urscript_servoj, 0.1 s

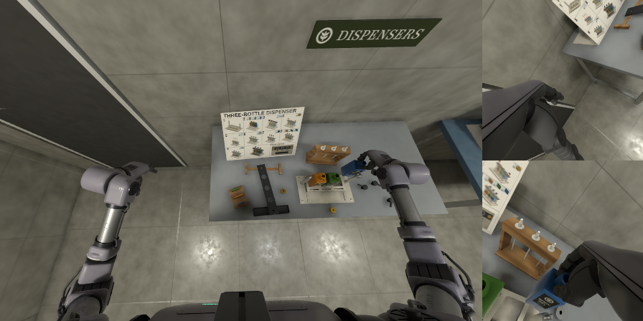R joints -3 50 85 47 -47 5, 465 -589 187, 0 0 -100, 99 -13 0, 15, tips 15 32 124, 22 61 125, 5 63 125, -12 43 56, -28 40 50. L joints -6 35 122 29 -89 -2, 394 404 240, -22 22 -95, -92 26 28, 96, tips 15 12 123, 26 -105 124, 5 -106 125, -16 -106 122, -40 -102 103. Torso joints 729. Base. Camera 216 -2 917, 36 -1 -93, -3 -100 0
servoj([-0.0509, 0.8708, 1.4920, 0.8170, -0.8235, 0.0914]) # right
rq_move(215) # right
set_thumb([0.015, 0.032, 0.124]) # right
set_index([0.022, 0.061, 0.125]) # right
set_middle([0.005, 0.063, 0.125]) # right
set_ring([-0.012, 0.043, 0.056]) # right
set_little([-0.028, 0.040, 0.050]) # right
servoj([-0.1120, 0.6121, 2.1224, 0.5091, -1.5453, -0.0434]) # left
rq_move(0) # left
set_thumb([0.015, 0.012, 0.123]) # left
set_index([0.026, -0.105, 0.124]) # left
set_middle([0.005, -0.106, 0.125]) # left
set_ring([-0.016, -0.106, 0.122]) # left
set_little([-0.040, -0.102, 0.103]) # left
set_torso([0.729])
set_base([0.000, 0.000, 0.0000])

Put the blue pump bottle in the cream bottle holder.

servoj([-0.2825, 0.9868, 1.6903, 0.8507, -0.7141, 0.1751]) # right
rq_move(254) # right
set_thumb([0.020, 0.071, 0.104]) # right
set_index([0.020, 0.041, 0.116]) # right
set_middle([0.005, 0.044, 0.115]) # right
set_little([-0.027, 0.039, 0.051]) # right
